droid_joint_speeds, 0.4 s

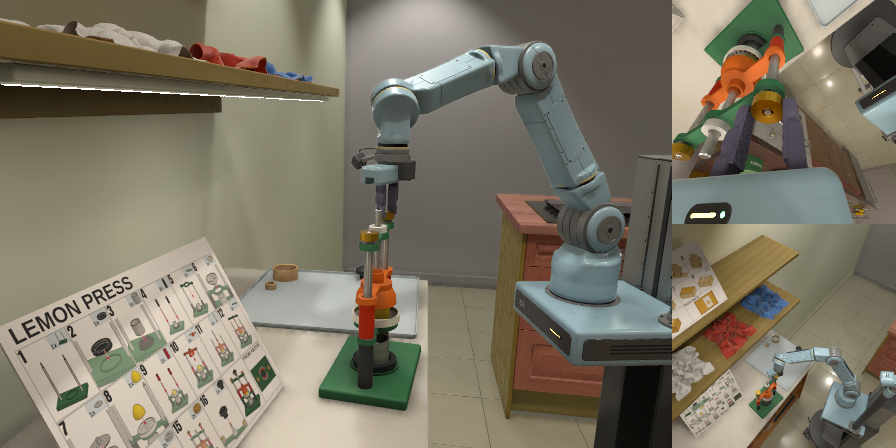R joints -13 27 10 84 -28 81 -140, 564 177 301, 0 1 -100, -64 -77 -1, 30. Torso joints 598. Base. Camera 733 1178 495, -6 -97 -22, -100 6 1

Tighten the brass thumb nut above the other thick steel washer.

[-0.12, -0.01, -0.14, 0.01, 0.08, -0.01, 0.70, 0.69, 0.000, 0.000, 0.000, 0.000]
